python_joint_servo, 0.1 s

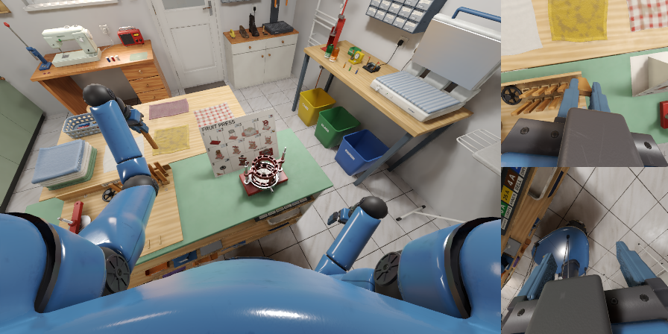R joints 40 -9 121 0 -112 -20, 300 -400 950, 0 0 -100, -34 -94 0, 94. L joints 28 45 83 8 -109 -21, 647 485 1181, 34 3 -94, 6 -100 -1, 21. Torso joints 790. Base. Camera 101 1 1704, 56 1 -83, 1 -100 0
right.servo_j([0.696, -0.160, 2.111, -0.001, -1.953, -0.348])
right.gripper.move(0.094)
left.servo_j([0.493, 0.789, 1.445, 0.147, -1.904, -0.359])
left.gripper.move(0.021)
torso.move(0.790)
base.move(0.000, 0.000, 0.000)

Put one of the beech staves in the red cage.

right.servo_j([0.698, -0.161, 2.111, 0.000, -1.953, -0.348])
left.servo_j([0.402, 0.821, 1.469, 0.157, -1.952, -0.333])
left.gripper.move(0.000)
